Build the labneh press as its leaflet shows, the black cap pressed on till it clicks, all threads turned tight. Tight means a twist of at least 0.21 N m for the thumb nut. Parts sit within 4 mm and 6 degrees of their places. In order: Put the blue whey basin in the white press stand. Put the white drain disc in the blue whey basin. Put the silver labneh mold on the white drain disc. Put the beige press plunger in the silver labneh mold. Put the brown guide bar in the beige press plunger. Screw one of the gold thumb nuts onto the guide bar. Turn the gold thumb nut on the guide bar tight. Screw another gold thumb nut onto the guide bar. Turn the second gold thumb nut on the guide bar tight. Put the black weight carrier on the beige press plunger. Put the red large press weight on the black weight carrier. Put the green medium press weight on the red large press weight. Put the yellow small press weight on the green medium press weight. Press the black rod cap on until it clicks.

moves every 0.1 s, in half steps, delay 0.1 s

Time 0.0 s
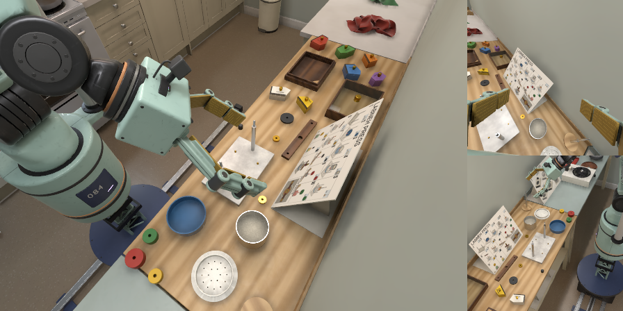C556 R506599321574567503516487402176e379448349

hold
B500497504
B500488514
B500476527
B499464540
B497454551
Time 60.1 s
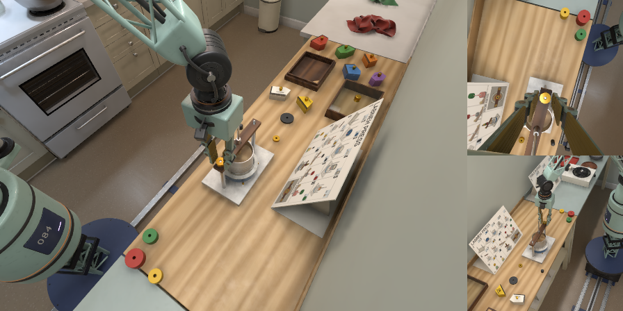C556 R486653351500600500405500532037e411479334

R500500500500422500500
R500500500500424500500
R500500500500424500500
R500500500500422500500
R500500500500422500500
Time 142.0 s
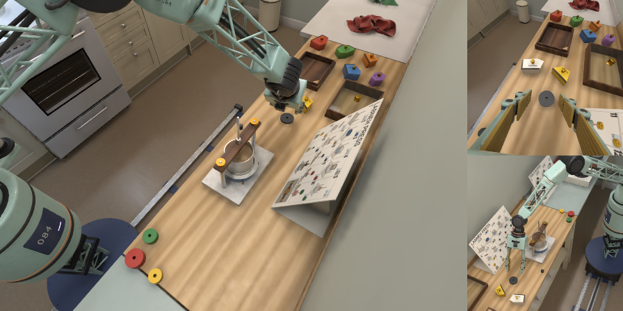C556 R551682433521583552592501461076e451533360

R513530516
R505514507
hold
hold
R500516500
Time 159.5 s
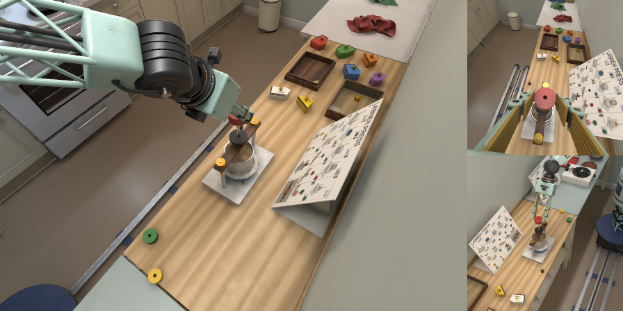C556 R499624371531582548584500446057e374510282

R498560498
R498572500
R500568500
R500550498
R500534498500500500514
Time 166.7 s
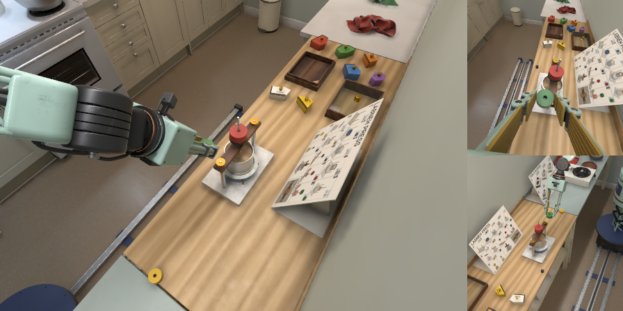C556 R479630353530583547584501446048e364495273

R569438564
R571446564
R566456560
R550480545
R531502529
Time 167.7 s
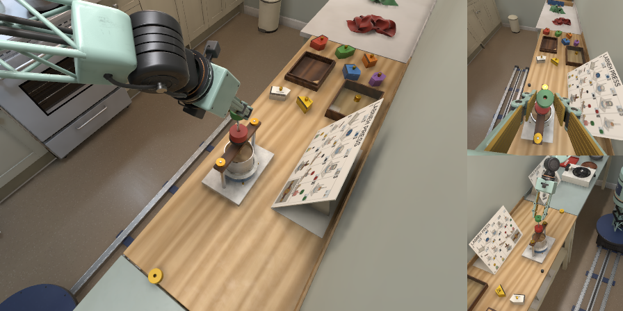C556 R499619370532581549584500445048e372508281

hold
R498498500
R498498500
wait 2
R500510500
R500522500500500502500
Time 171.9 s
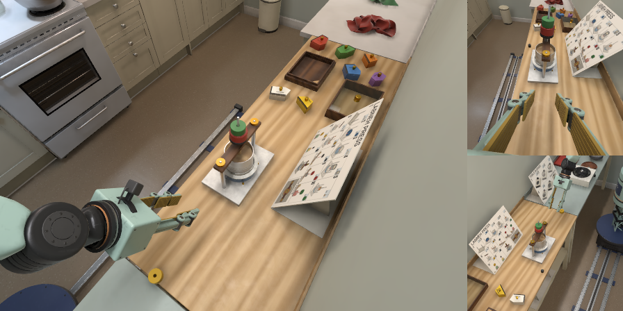C556 R457659310538581545577499436058e365490254

R445554426499506504500
R448556427
R448556427498504502500
R448558427498504502500
R448556431498504502500
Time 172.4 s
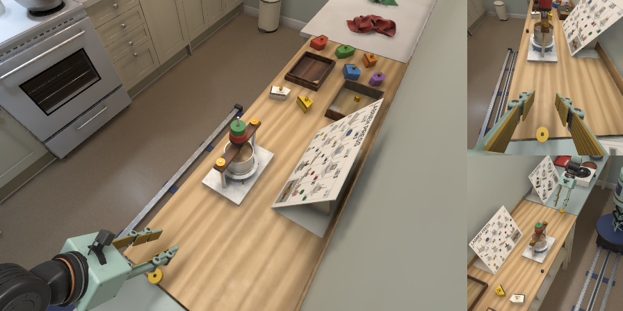C556 R443673289540581543574500433058e371494245

R455554436
R468548452
R481538473
R490520487
hold
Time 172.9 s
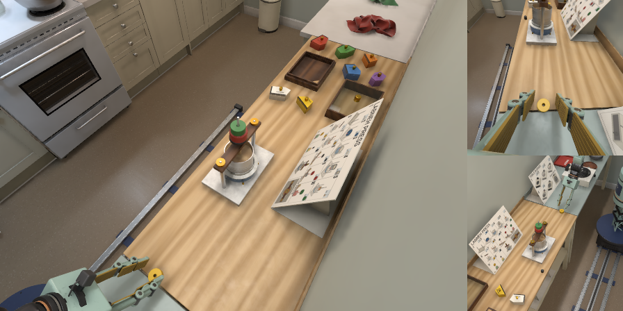C556 R434686276540581543573500432058e379501238

hold
hold
R500516500
R500532500
R502542502
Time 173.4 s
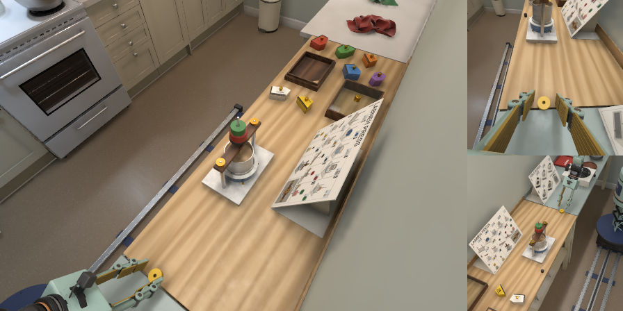C556 R434688276539582542573500432058e381503238

R500540500
R500534500
R498526500
R500512500
hold
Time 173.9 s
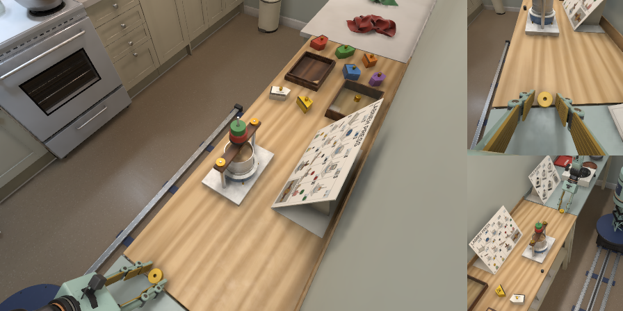C556 R434697276539582542573500432058e387511239

hold
R500500500500500500473
hold
hold
hold
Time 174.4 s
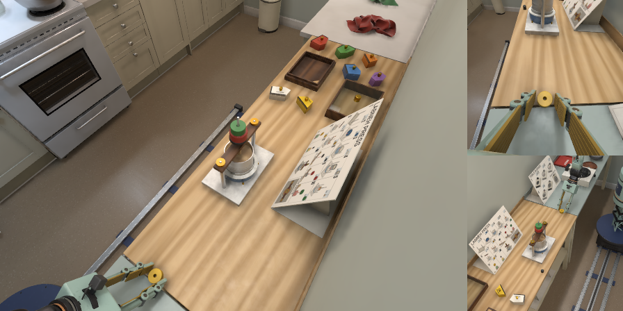C556 R434697276539582542573500432041e387511239

hold
hold
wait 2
R500476502
R505452507
R517432528
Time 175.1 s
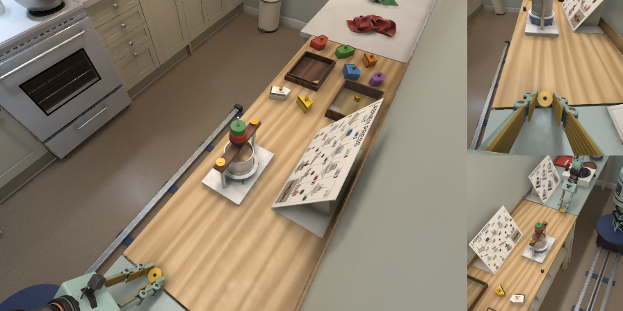C556 R434692277540581542573500432041e383506239

R534426549
R544422562
R547424567
R548432571
R548434571
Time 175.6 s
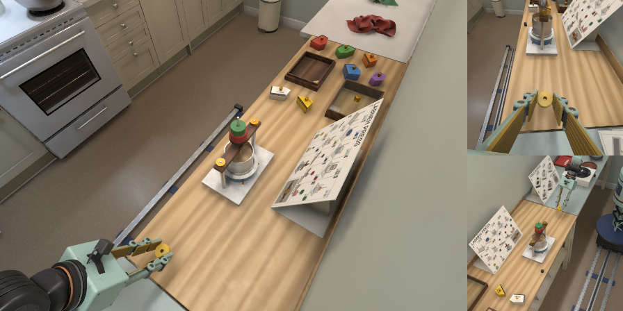C556 R445672293538583541573500432041e370493249

R550434573
R550436573
R553438575
R551438575
R550440573
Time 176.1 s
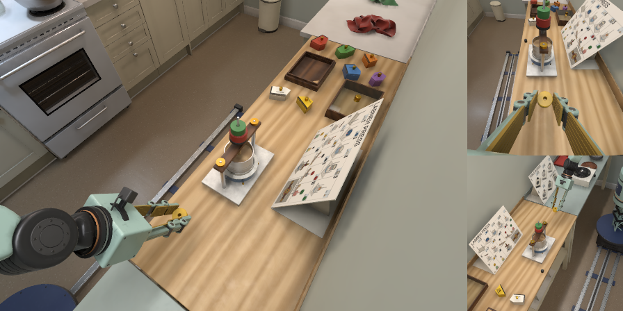C556 R459655314538583541573500432041e362489258

R550442571
R550444569
R550446569
R552444573
R553442579
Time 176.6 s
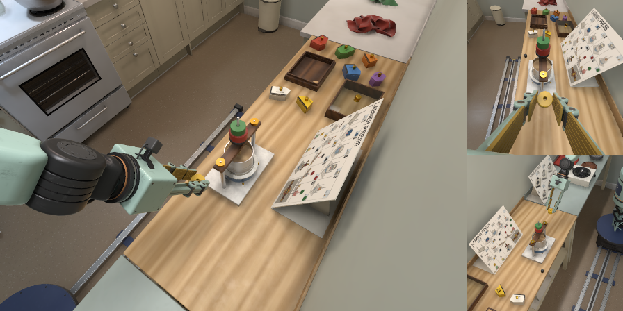C556 R473641333538583542573501432041e361490266

R555442580
R556442582
R553444581
R554446582
R554448582
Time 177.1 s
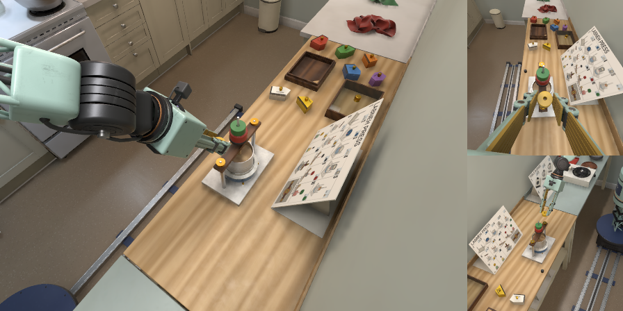C556 R488626355538583541573500432040e363496276

R554454582
R546466572
R535484553
R521494531
hold
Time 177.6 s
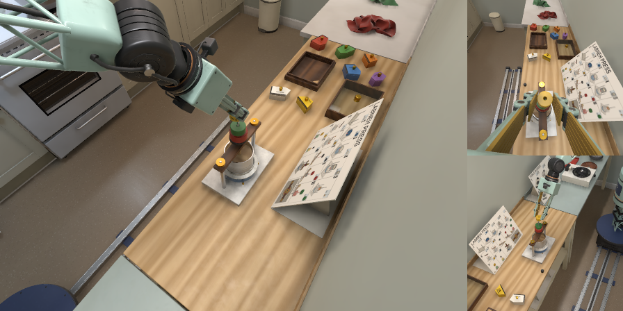C556 R499619371539583541573500432040e369506284

hold
hold
hold
hold
R500508500
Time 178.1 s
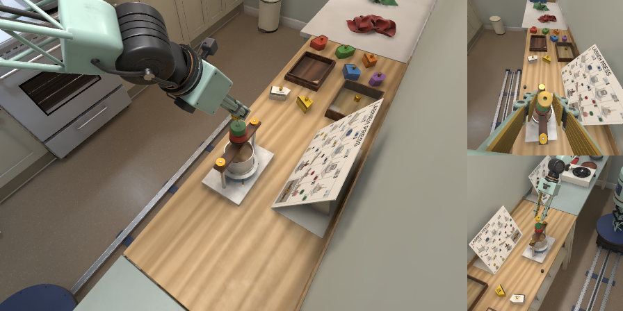C556 R498619371539582542573500432040e368505284

R500520500
R500524502
R498522500
R500528500
R500538500
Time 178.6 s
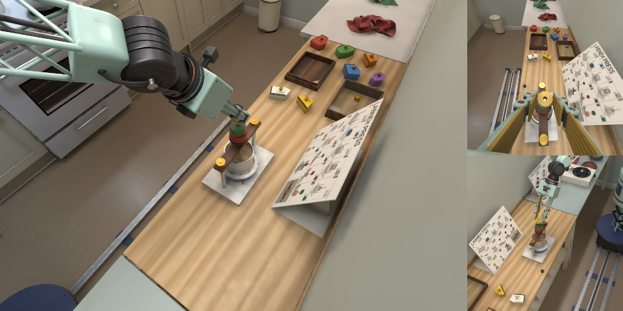C556 R498625371539582542573500432040e370508285

R500536500
R500524498500500500514
hold
R498502500
R498500500
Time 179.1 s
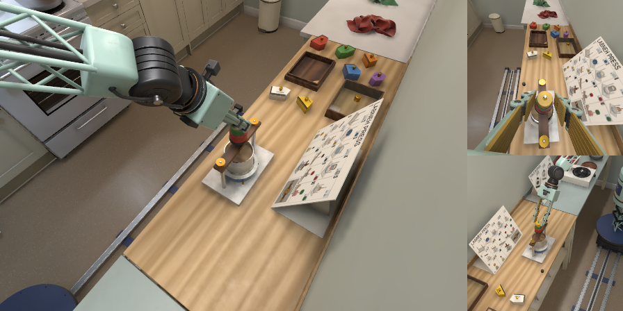C556 R498631371539582542573500432055e372510286

hold
hold
hold
R491482491
R483464484
R488454488
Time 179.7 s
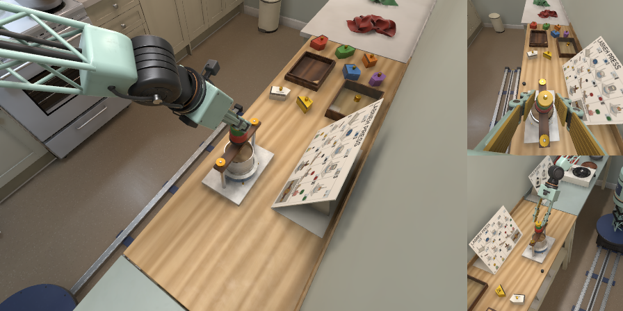C556 R497629370539582542573500432055e369506284

R503466506
R520482539
R527494569500500500484
R528522585
R520542588501500496500
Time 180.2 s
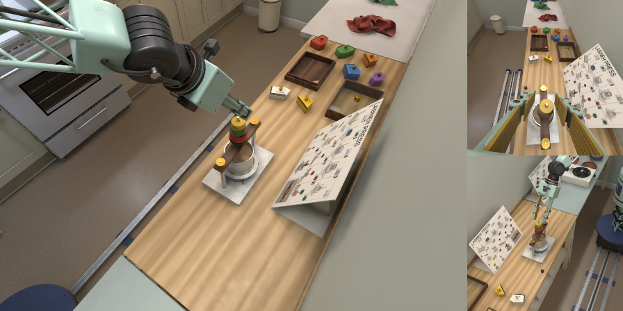C556 R500622379539582542573501432052e372514291

R512558585
R507566580505500495500
R504574576505500495500
R501578571505500493500
R499580567
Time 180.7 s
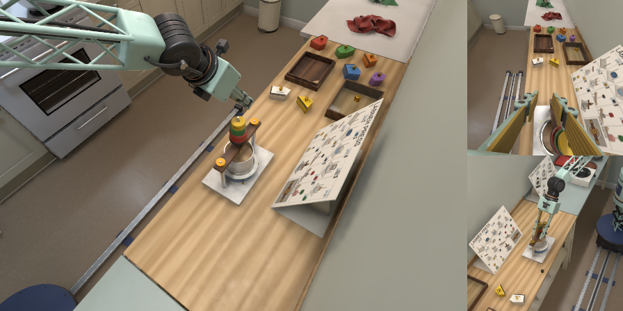C556 R503639401539581543573500432039e377532305

R496582561505500495500
R495586559
R495590556
R496590551505500495500
R495594543
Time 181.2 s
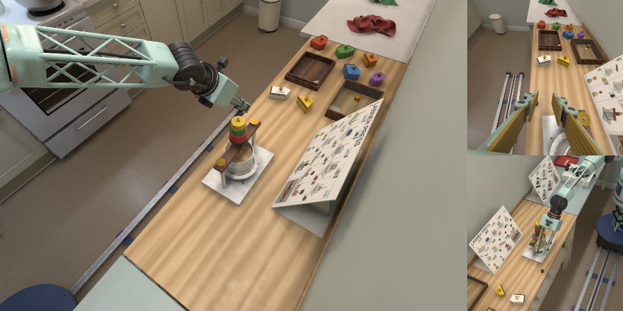C556 R502662417541580544573500432039e379551316

R494594537
R495590531
R499572516
R499552506
R500526502
